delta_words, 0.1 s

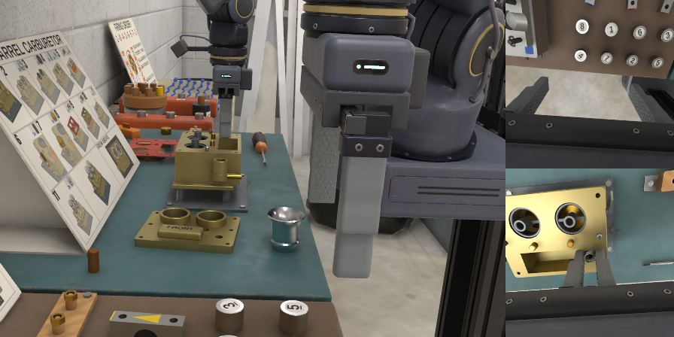R -40 240 1011, 0 100 0, -2 0 100, 14. L 62 139 351, 0 100 0, -3 0 100, 110. Base. Camera 1128, 1 30 96, 100 -5 0

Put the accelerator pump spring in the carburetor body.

R right 0 tipaway 0 open 15 L right 0 B500500500
